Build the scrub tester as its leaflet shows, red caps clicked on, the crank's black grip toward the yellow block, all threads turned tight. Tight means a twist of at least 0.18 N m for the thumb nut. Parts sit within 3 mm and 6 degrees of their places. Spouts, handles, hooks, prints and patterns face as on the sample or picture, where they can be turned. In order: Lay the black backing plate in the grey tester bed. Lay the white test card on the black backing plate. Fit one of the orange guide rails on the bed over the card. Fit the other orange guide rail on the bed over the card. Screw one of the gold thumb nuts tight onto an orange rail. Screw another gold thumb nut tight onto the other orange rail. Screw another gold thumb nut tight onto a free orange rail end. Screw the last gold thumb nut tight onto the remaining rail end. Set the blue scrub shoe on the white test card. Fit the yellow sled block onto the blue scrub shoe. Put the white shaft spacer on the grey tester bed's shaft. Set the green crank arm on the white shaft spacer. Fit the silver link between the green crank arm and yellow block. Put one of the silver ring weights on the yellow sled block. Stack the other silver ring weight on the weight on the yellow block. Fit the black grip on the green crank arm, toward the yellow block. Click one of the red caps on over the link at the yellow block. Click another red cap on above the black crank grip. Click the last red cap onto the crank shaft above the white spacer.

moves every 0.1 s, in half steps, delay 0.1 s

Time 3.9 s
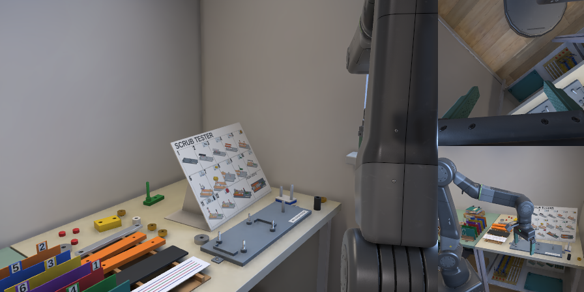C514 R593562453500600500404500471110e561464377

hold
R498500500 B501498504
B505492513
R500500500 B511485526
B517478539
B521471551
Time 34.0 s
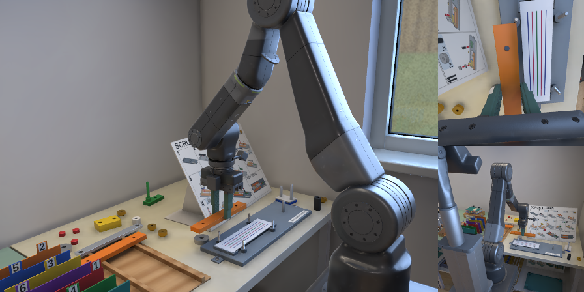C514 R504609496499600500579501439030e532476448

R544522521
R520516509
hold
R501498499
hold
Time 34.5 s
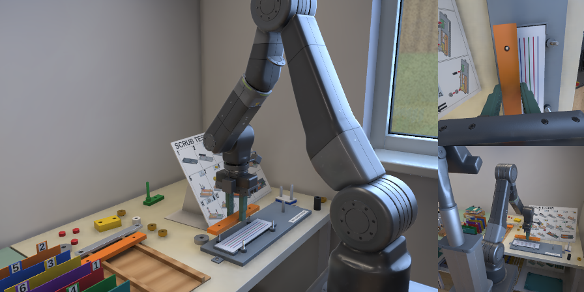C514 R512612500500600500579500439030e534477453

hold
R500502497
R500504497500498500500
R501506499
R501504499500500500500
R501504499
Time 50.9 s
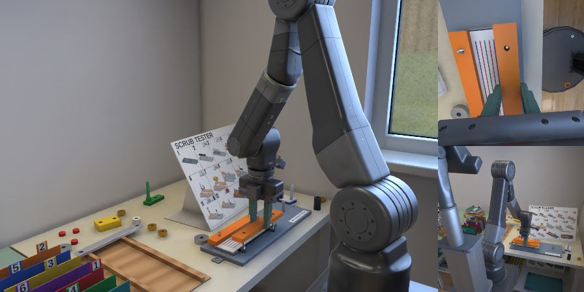C514 R528613488500600500580500440030e542472447

hold
R500502497
R500506497499500501500
R501506499
R501506501
R500506500
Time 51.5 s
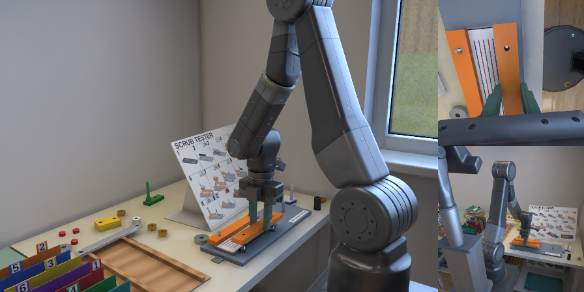C514 R528614488499600499580500439030e541473448

R500506500
R501512499
R503520497
R500524497
R500520497
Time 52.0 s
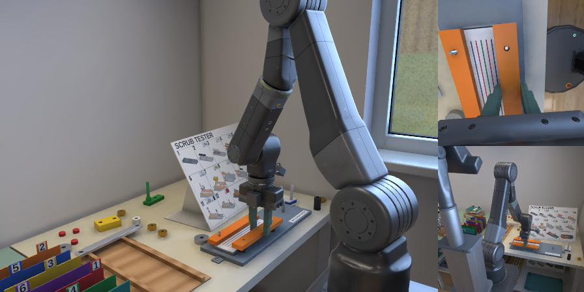C514 R528618488499600499580500440030e539475451

R501510499
hold
hold
R501502499499502501510
R500502497499502501509
hold
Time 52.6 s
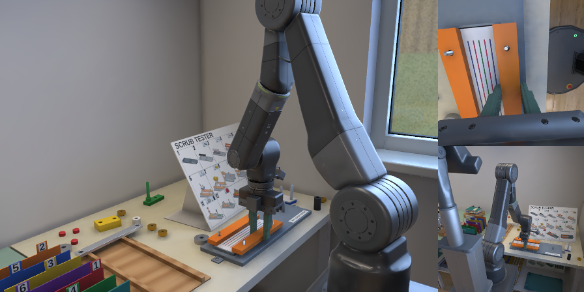C514 R528620488500600500579500439030e537476453

R500500500
R500498500500500500500
hold
hold
hold
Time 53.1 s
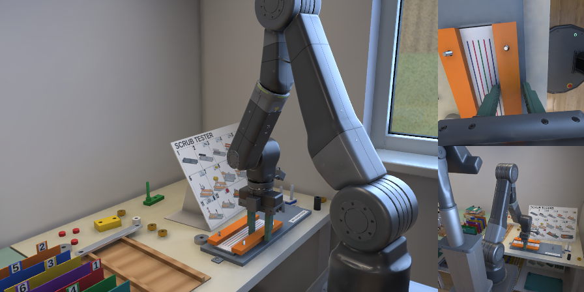C514 R527621488499600499579500439039e536477454

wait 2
R494482497500496500500
R483464497500492500500
R456456493500482500500
R429456489500472500500
R411464484500468500500
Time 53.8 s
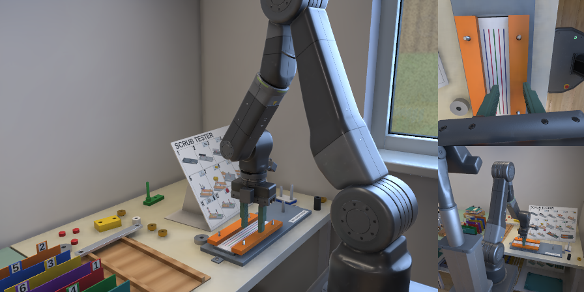C514 R521613487500600499585500447039e538474448

R405474481500466500500
R402488476500464500500
R401500472500464500500
R401510472501464501500
R402514476500464503500
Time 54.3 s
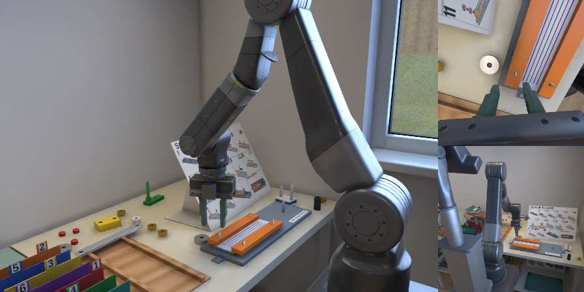C514 R494609481501600500598499478039e530475441

R404518489499466501500
R405520507500466500500
R414522535500464500500
R428522558499464501500
R445520575500466503500
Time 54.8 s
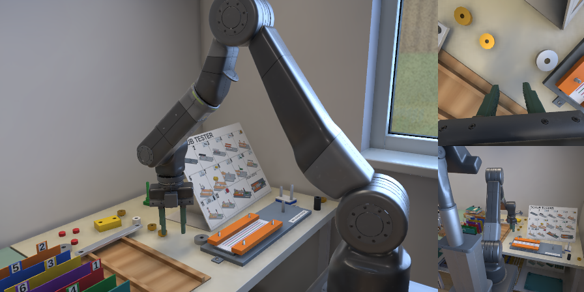C514 R469615484501600500599499512039e514484442

R460514579501470501500
R474510568501482501500
R484508552
R493502527
hold
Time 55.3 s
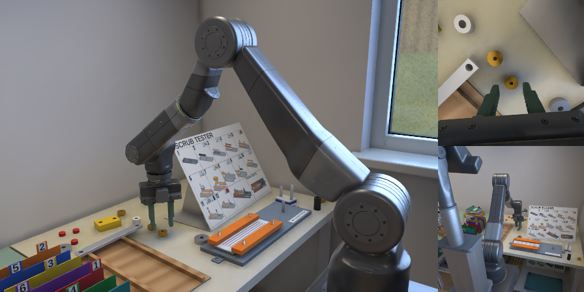C514 R460619501500600500596500530039e506495453

R501498499
hold
R501502499
R501512496
R503526494
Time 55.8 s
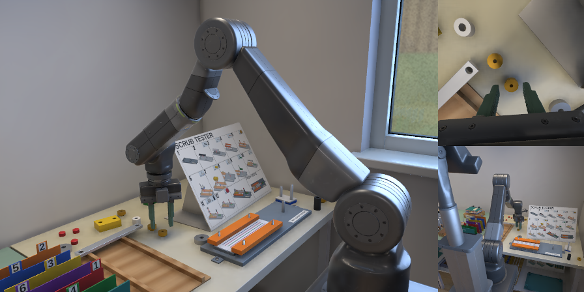C514 R460619501500600500596500529039e506495454

R501530496
R501524499
R501510499
hold
hold
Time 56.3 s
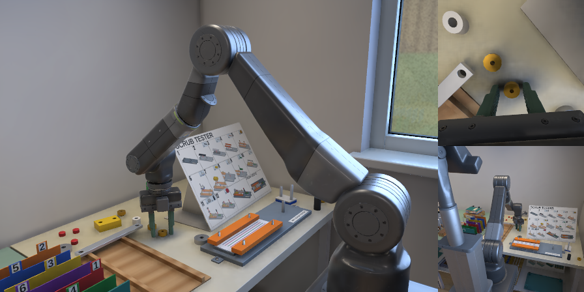C514 R460625501500600500596500529039e503498455

R503500500500500500482
hold
hold
hold
hold
R501498499500500500494
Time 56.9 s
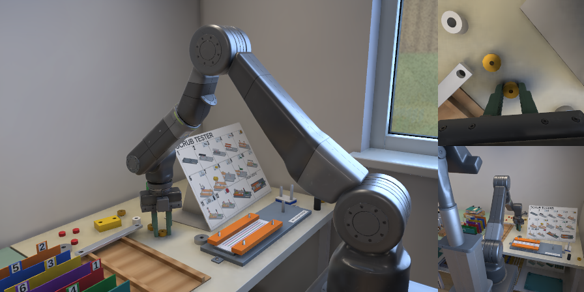C514 R460625501500600500596500529025e503498455

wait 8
R506486492
R511474480
R521468459500502500500
R533468442500504500500
R551466441500506500500
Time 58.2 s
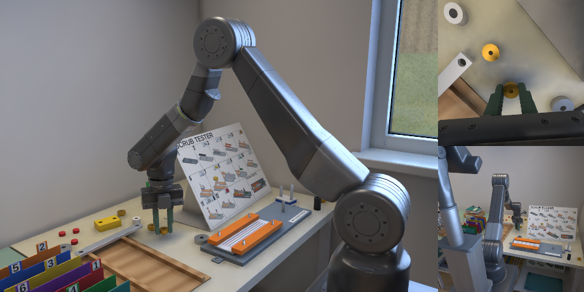C514 R462621496500600500596500529025e506494452

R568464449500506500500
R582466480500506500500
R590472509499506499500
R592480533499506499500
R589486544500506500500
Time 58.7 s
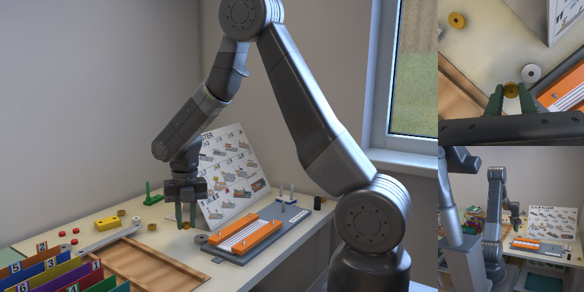C514 R481612488500600500597500523025e520481445

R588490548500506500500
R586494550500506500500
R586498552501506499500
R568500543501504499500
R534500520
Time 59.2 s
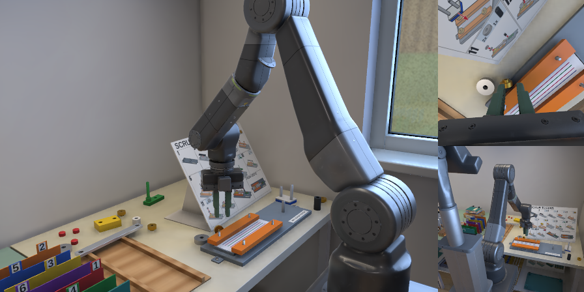C514 R505610501500600500598500518019e532478453

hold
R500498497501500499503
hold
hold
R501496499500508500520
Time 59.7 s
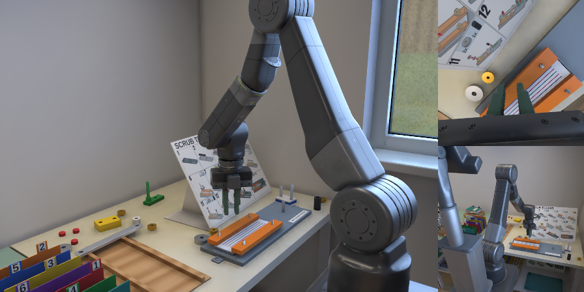C514 R509611504500600500599500517019e533478454

R501494499500518500500
R500492497500526500500
R499490499500532500500
R497490500500536500500
R496490499500538500500
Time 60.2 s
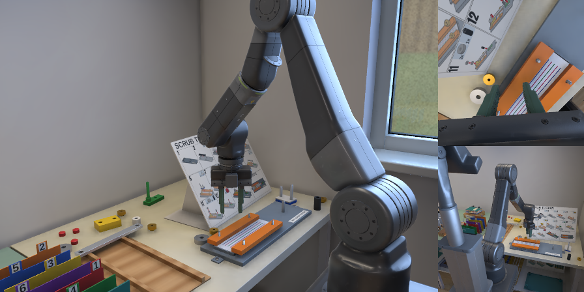C514 R509609504500600500600500499039e534477453

R494492497500538500500
R493494499501538501500
R492496497501538501500
R492498497500538500500
R492500497500538500500
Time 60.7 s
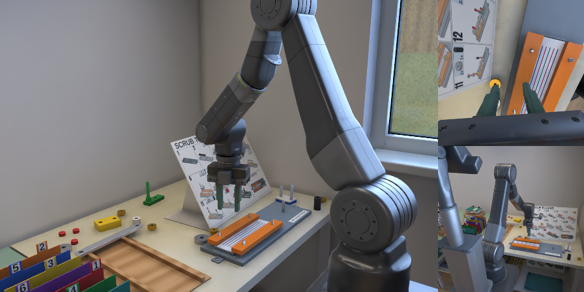C514 R507607504500600500593500463039e534477452

R492500497500538500500
R492502497500538500500
R492502497500538500500
R492502500500536500500
R492502500500536500500
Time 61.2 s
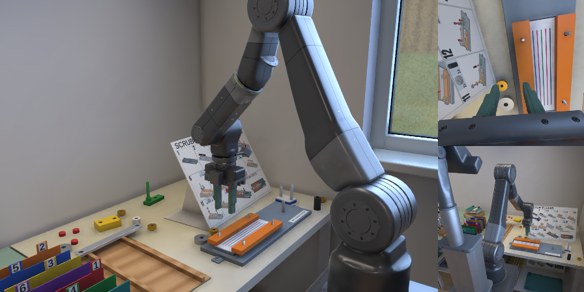C514 R504608503500600500573500432039e533478452

R492502497500538500500
R492502497500538500500
R492504497501538501500
R493504499501538501500
R494504497500538500500
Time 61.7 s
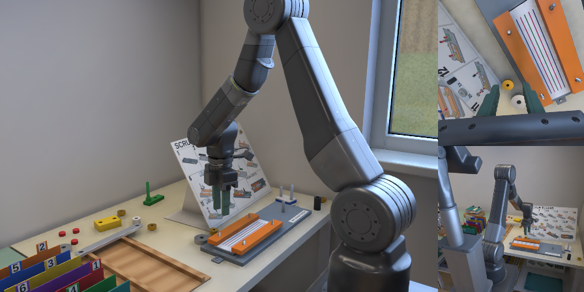C514 R501609503500600500545500411039e531479453

R494504497500538500500
R493506499500538500500
R493506499500538500500
R494506497500538500500
R494504497500538500500
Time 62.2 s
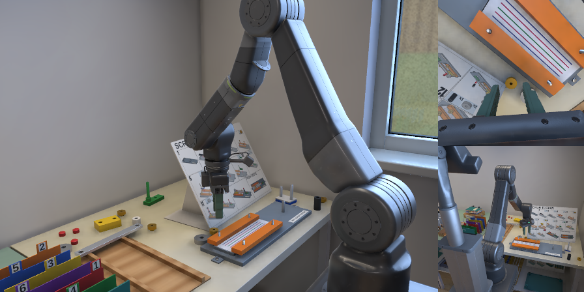C514 R499611503500600500510500400039e529480454

R496506499500538500500
R496508499500538500500
R496508499501536501500
R496506499501536501500
R497506497499538501500
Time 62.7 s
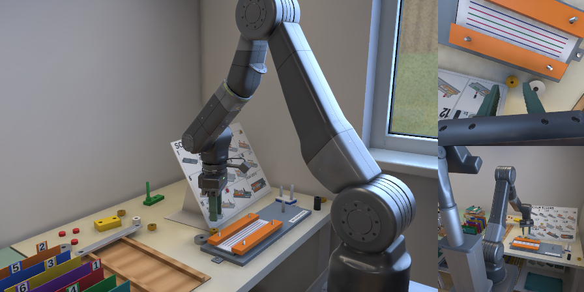C514 R498613503500600500474500403039e527481455

R497508497499538501500
R499508499500538500500
R499508499500538500500
R499508499500538500500
R499508499500538500500
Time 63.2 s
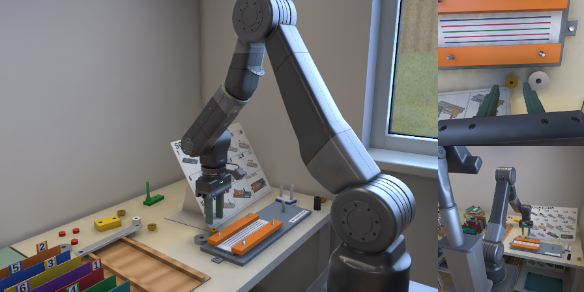C514 R497615503500600500441500419039e525483456

R499508499500536500500
R501508499500534500500
R501506499500528500500
R501504499500520500500
R500502500501512501500
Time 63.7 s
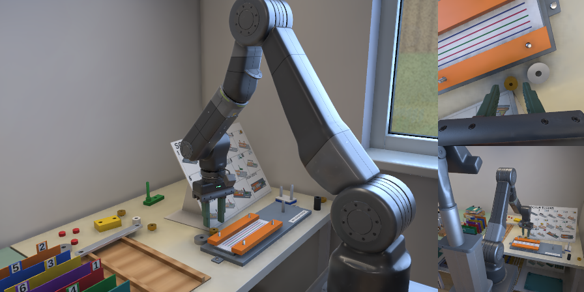C514 R496618503500600500418500443039e524484457

hold
R501498499500500500500
hold
R501502499
R501514499
R501526499
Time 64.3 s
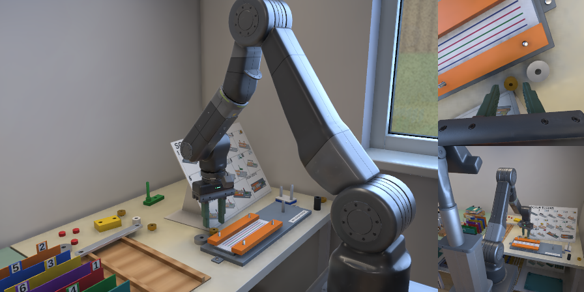C514 R496619503500600500415500447039e523484457

R501530499
R501524499
R501512499
hold
hold
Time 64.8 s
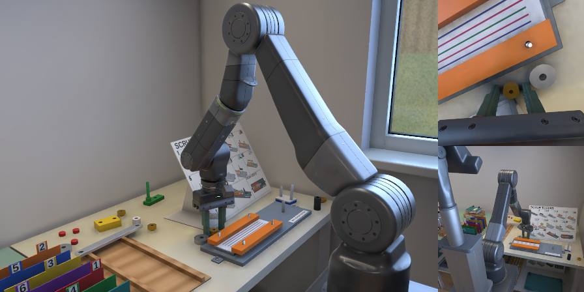C514 R496625503500600500415500447039e520488460

R501498499500500500482
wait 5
R501498499500500500495
hold
hold
R500486500500496500500
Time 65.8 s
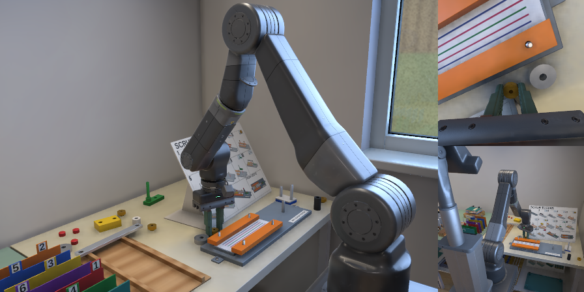C514 R496625503500600500415500447024e520488460

R503472500500490500500
R508464500500482500500
R514464503500474500500
R523464509500468500500
R533468513500466500500
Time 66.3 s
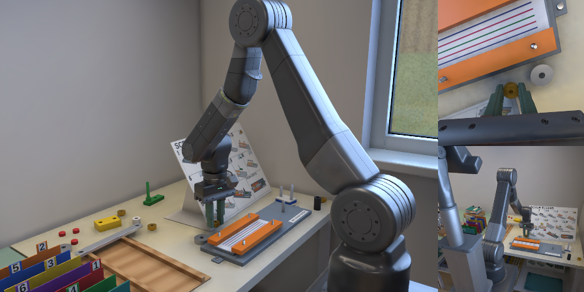C514 R498618504500600500423500436024e524484458

R540474514500464500500
R542480514500464500500
R544484516501464499500
R545488514501464499500
R547490516500464500500
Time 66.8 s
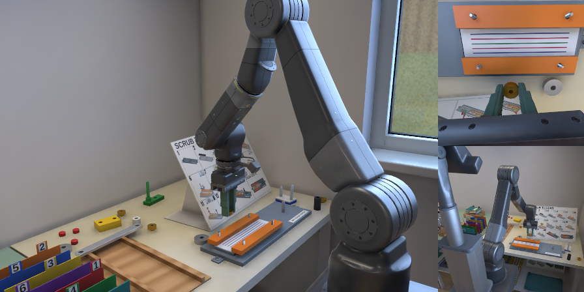C514 R508612508500600500449500414024e532480457

R545492517500464500500
R544496516500466500500
R541498513500470500500
R531504509501476499500
R518508504501482499500
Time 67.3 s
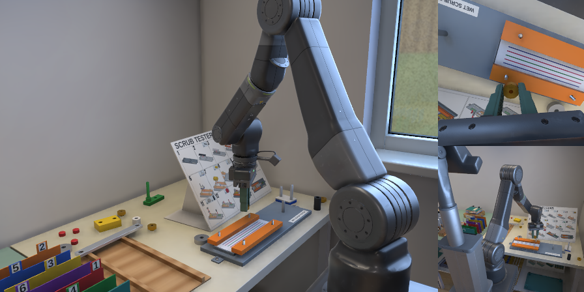C514 R520611513500600499479499402024e539478460

R507506501500490500500
R503500500
hold
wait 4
R500500497
hold
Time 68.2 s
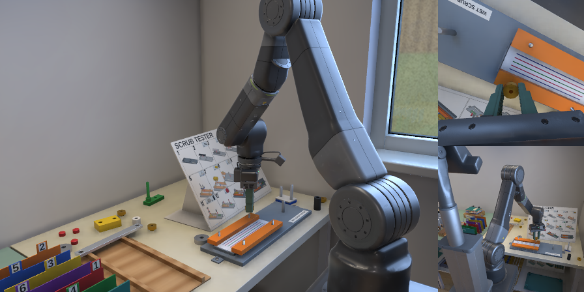C514 R522612513500600500487500401024e539479461

hold
hold
R500502497
R500506497
R501506499
R501506499
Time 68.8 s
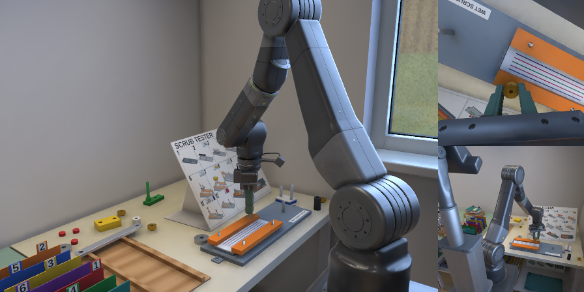C514 R522613513500600500487500401024e539479461

R501506499
R500506497
R500508497
R500510497
hold
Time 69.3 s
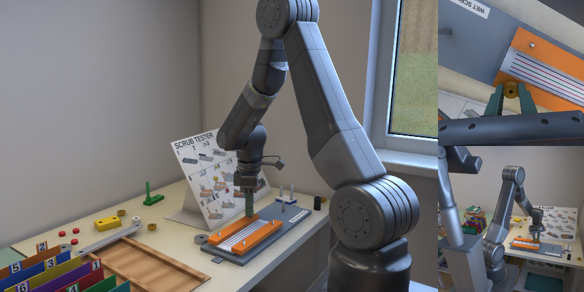C514 R522615513500600500487500401024e538481463

R500502497
hold
hold
R500502497500542500500
R500502497500584500500
R500502497500598500500
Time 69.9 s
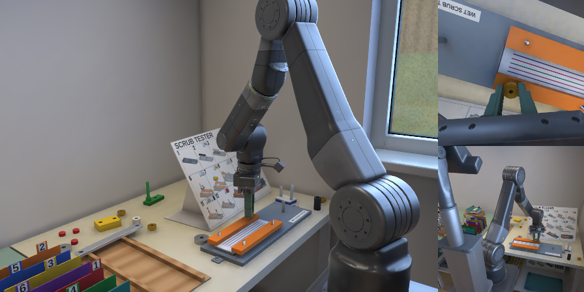C514 R522616513500600500467500406024e537481463

R500502497500600500500
R500502497500602500500
R500502497500602500500
R500502497500600500500
R500502497501600499500
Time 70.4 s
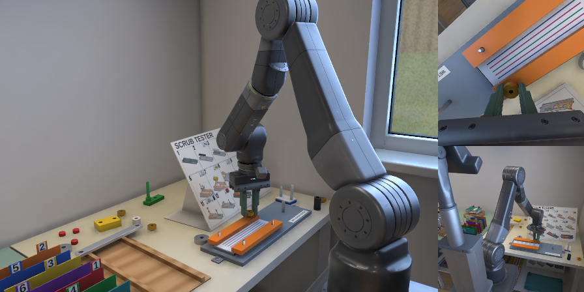C514 R522616513500600500404500471024e537481463

R500502497501602499500
R500502497500602500500
R500502497500602500500
R501502499500602500500
R501502499500600500500
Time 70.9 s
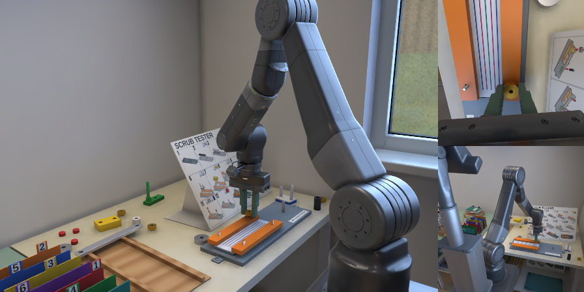C514 R522616513500600500420500561024e537481463

R500502497501600499500
R500502497500602500500
R500502497500602500500
R501502496500600500500
R501502496500600500500
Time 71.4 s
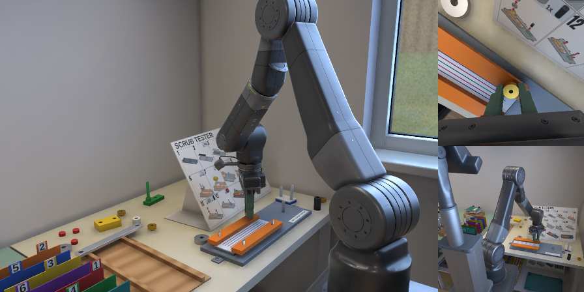C514 R522616514500600500502500600024e537481463

R501502496500602500500
R501502496500594500500
R501502496500560500500
hold
hold
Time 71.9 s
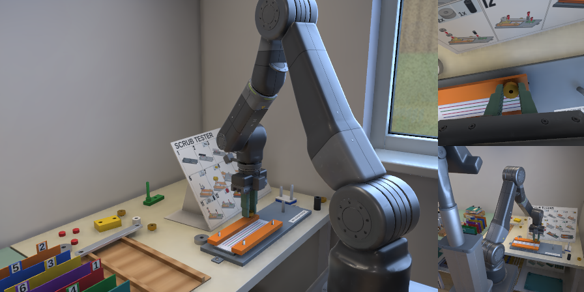C514 R522616514500600500568500573024e537481463

hold
R501502496500502500510
R501502496500502500508
hold
hold
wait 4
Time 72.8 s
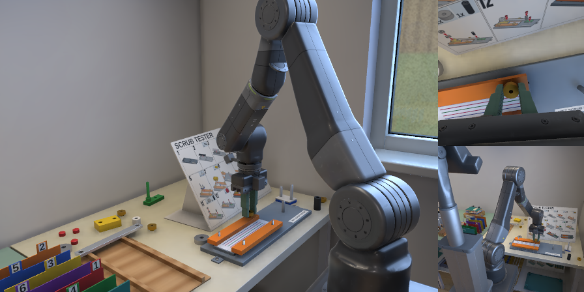C514 R522616514500600500569500573024e537481463

hold
hold
R500498500500474500500
R500496500500430500500
R501496499500400500500
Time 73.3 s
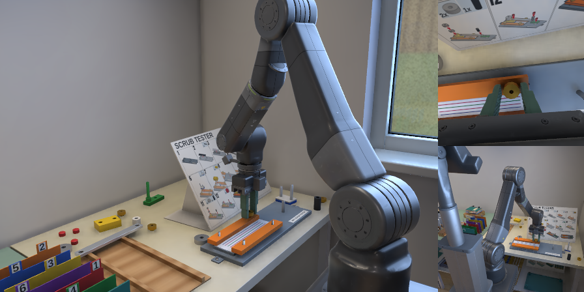C514 R522616513500600500557500582032e537481463

R500496497500392500500
R500498497500390500500
R501500499500390500500
R501500499500390500500
R501498499500390500500
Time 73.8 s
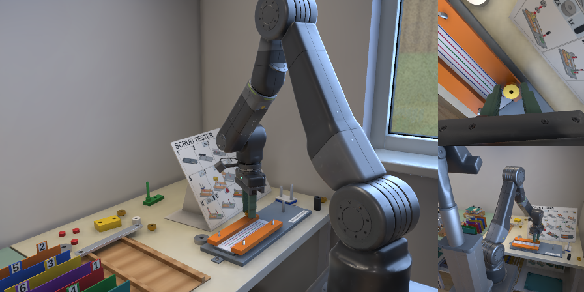C514 R522616513500600500460500592032e537481463

R500498497500390500500
R500498497500390500500
R501500499500390500500
R501500499499390499500
R501498499499390499500
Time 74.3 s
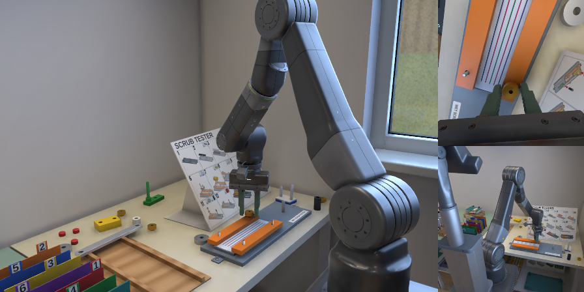C514 R522616513500600500401500511032e537481463

R500498497500390500500
R501498499500390500500
R501498499500388500500
R501498499499390501500
R500500497500390500500
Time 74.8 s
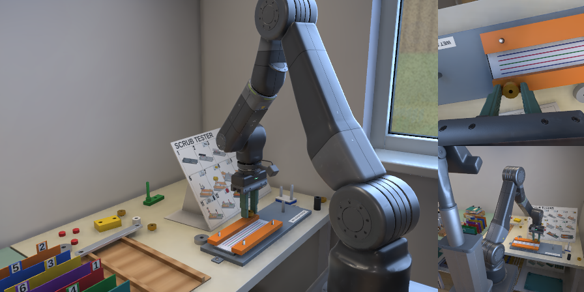C514 R522616513500600500440500420032e537481463

R500500497500390500500
R500498497500390500500
R501498499500390500500
R501498499500390500500
R501498499500390500500
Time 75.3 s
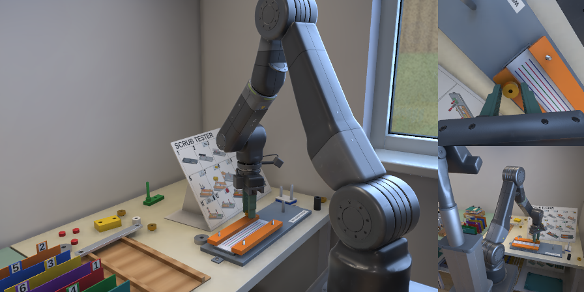C514 R522616513500600500539500408032e537481463

R501498499500390500500
R500500497500390500500
R500500497500390500500
R501498499500390500500
R501498499500390500500
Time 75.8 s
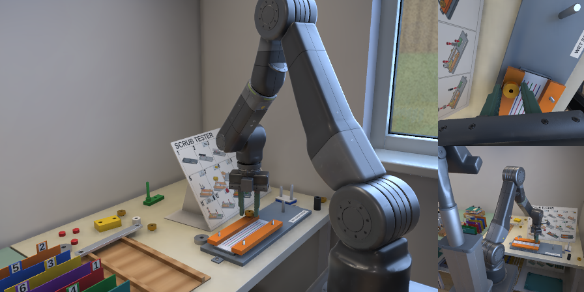C514 R522616513501600500599499487032e537481463

R501498499500414500500
R500498497500458500500
hold
hold
R501500499500500500489
hold
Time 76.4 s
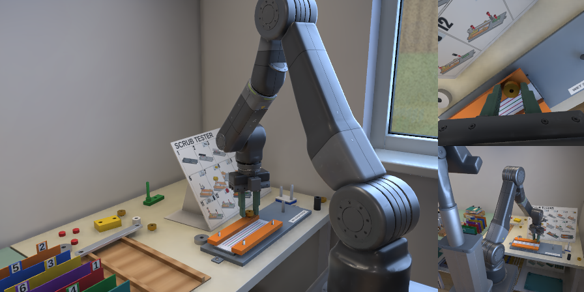C514 R522616513501600500593499536032e537481463

hold
hold
hold
R499498499500502500493
R499498499500502500504
hold
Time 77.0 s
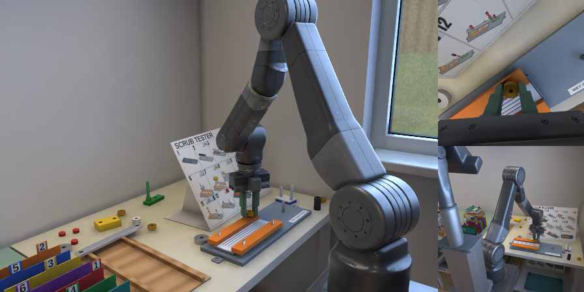C514 R522616513501600500593499536026e537481463

hold
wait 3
R499498499500546500500
R499498499501592501500
R499498499501608501500
R500498500500610500500
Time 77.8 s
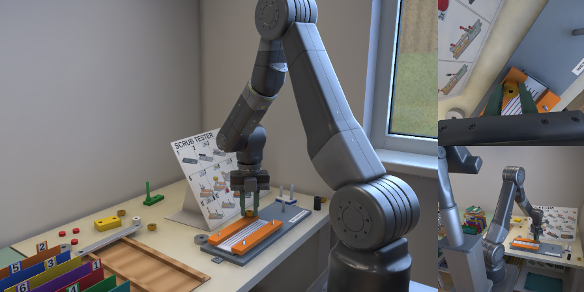C514 R522616513501600500600499493026e537481463

R500498500500610500500
R501498499503610500500
R501498499501610499500
R501498499500610500500
R501498499500610500500
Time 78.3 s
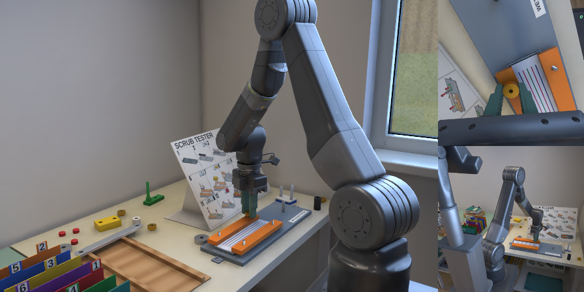C514 R522616513500600500544499410026e537481463

R501498499501610499500
R501498499501610499500
R501498496500610500500
R501498496501610499500
R501498496501612499500
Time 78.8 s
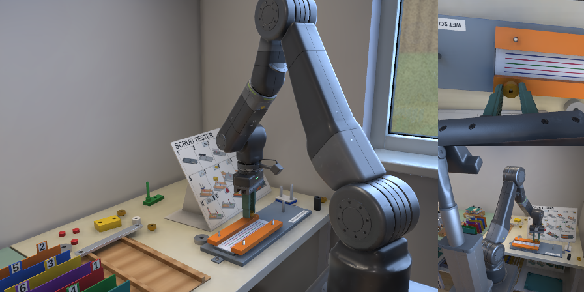C514 R522616514500600500445500416026e537481463

R501498496501612499500
R501498496501610499500
R501498496501610499500
R501498496501610499500
R501498496501610499500
